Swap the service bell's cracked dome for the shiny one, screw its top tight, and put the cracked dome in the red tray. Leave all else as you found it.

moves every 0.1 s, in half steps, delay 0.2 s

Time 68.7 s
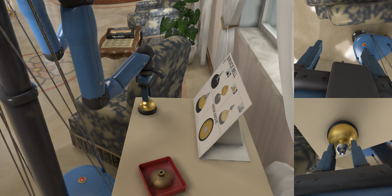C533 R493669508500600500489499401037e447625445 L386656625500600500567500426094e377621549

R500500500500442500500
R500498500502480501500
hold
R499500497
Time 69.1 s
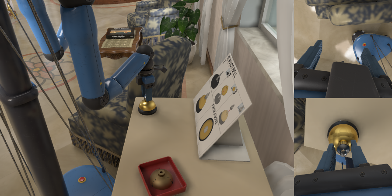C533 R493669508500600500542500409037e447625445 L386656625500600500567500426094e377621549

R499500497500502500463
R500500500
hold
hold
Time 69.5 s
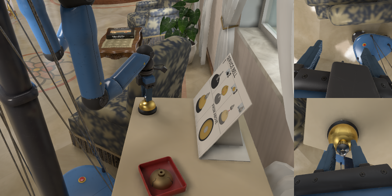C533 R493669508500600500542500409037e447625444 L386656625500600500567500426094e377621549

hold
hold
R500500500500506500500
R500500500500546500500
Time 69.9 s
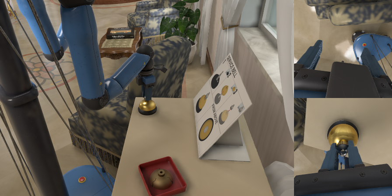C533 R493669508500600500542500409025e447625444 L386656625500600500567500426094e377621549

R500502500500588500500
R500504500500604500500
R500504500498608499500
R500504500498608499500
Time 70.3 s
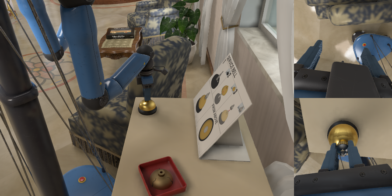C533 R493669508500600500498500400025e447625444 L386656625500600500567500426094e377621549

R500506500500608500500
R500506500500608500500
R500506500500608500500
R500506500500608500500
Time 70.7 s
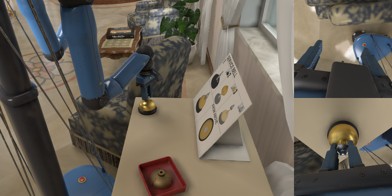C533 R493669508500600500425500434025e447625444 L386656625500600500567500426094e377621549

R500506500500608500500
R500506500500608500500
R500506500500608500500
R500506500500608500500
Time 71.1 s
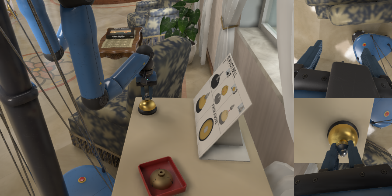C533 R493669508500600500401500512025e447625444 L386656625500600500567500426094e377621549

R500506500500608500500
R500506500500608500500
R500506500500608500500
R500506500500608500500
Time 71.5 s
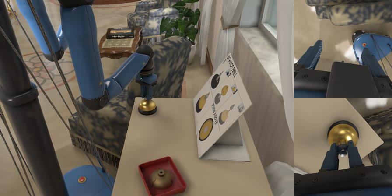C533 R493669508500600500451500587025e447625444 L386656625500600500567500426094e377621549

R500506500500608500500
R500506500500608500500
R500506500500608500500
R500506500500608500500
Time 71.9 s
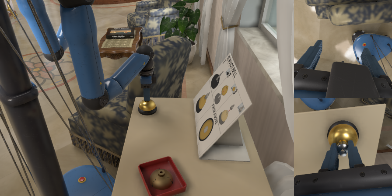C533 R493669508500600500522500598025e447625444 L386656625500600500567500426094e377621549

R500504500500608500500
R500504500500608500500
R500502500500608500500
R500500500500608500500
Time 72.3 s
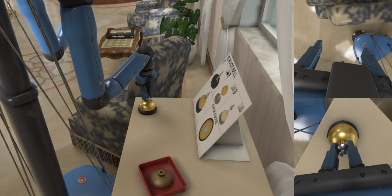C533 R493669508500600500587500550025e447625444 L386656625500600500567500426094e377621549

R500500500500600500512
R500500500500562500500
R500500500500520500500
hold
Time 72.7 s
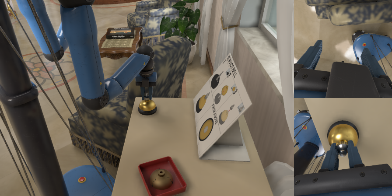C533 R493669508500600500597500476025e447625444 L386656625500600500567500426094e377621549

hold
hold
R500500500500494500500
R500498500500458500500
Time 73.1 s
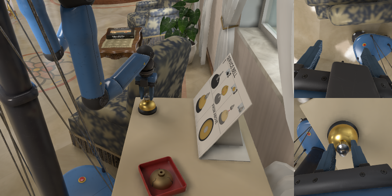C533 R493669508500600500596500472037e447625444 L386656625500600500567500426094e377621549

R500498500500418500500
R500500500500400500500
R498500499500398500500
R498500499500400500500
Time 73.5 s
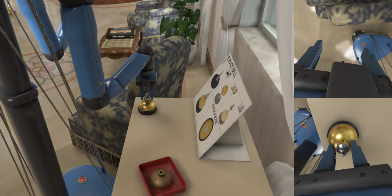C533 R493669508500600500599500515037e447625444 L386656625500600500567500426094e377621549

R500500500500398500500
R500500500500398500500
R500500500500400500500
R500500500500400500500
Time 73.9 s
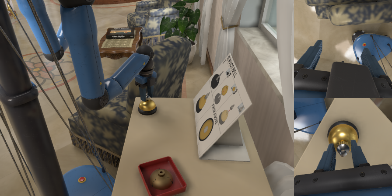C533 R493669508500600500551500586037e447625444 L386656625500600500567500426094e377621549

R500500500500398500500
R500500500500398500500
R500500500500400500500
R501498498500398500500
